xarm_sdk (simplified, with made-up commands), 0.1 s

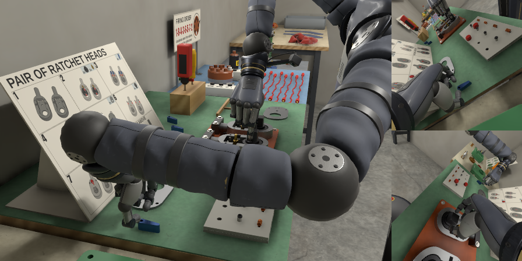R 322 55 64, 0 0 -100, 0 100 0, 21, tips 15 21 124, 15 72 125, 7 43 72, -10 41 63, -22 39 57. L 460 432 23, -1 0 -100, 5 100 0, 13, tips 18 -27 106, 17 -67 108, 7 -43 74, -10 -40 66, -22 -39 59. Base. Camera 195 964 422, 27 -89 -37, -96 -29 0
right.set_servo_cartesian([322.4, 55.1, 64.1, -179.8, 0.1, 179.8])
right.set_gripper_position(189)
right.move_thumb(15.3, 21.1, 124.2)
right.move_index(15.4, 71.7, 125.3)
right.move_middle(6.6, 43.1, 71.8)
right.move_ring(-10.1, 40.8, 63.1)
right.move_little(-21.6, 39.2, 57.3)
left.set_servo_cartesian([460.0, 432.2, 23.1, 179.8, -0.3, 177.2])
left.set_gripper_position(114)
left.move_thumb(17.6, -27.2, 106.2)
left.move_index(17.3, -66.8, 107.7)
left.move_middle(6.6, -43.4, 74.1)
left.move_ring(-9.7, -40.4, 66.1)
left.move_little(-21.6, -38.7, 59.3)
base.move(0.0, 0.0, 0.0)

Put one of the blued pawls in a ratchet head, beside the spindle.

right.set_servo_cartesian([321.6, 55.0, 72.9, -179.8, 0.0, 179.8])
right.set_gripper_position(194)
right.move_thumb(15.2, 20.5, 124.2)
right.move_index(15.3, 71.8, 125.3)
right.move_middle(6.6, 43.4, 73.3)
right.move_ring(-10.1, 40.4, 65.7)
right.move_little(-21.6, 39.2, 59.3)
left.set_servo_cartesian([459.8, 432.2, 23.4, 179.8, -0.3, 177.2])
left.set_gripper_position(116)
left.move_thumb(16.8, -27.1, 107.1)
left.move_index(17.0, -66.8, 107.6)
left.move_middle(6.6, -43.4, 74.2)
left.move_ring(-9.7, -40.3, 65.4)
left.move_little(-21.4, -38.7, 59.4)
